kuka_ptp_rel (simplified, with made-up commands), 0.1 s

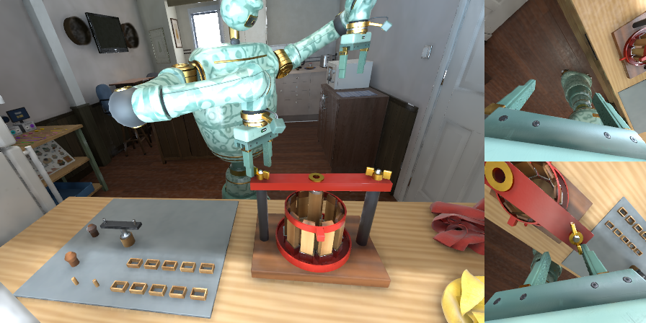R joints 91 51 -82 110 -131 116 12, 449 -240 259, 1 0 -100, 12 -99 0, 58. L joints 138 53 -109 111 159 -118 95, 398 255 428, 0 0 -100, 0 -100 0, 110. Torso joints 376. Base. Camera 840 -554 543, -73 49 -47, 59 80 -9

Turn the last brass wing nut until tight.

R: PTP_REL {A1 0.15, A2 -1.97, A3 -0.05, A4 -1.87, A5 -0.38, A6 -0.07, A7 -1.49}
R: GRIP(57.8)
L: PTP_REL {A1 0.10, A2 -0.06, A3 0.01, A4 0.12, A5 0.06, A6 0.02, A7 0.14}
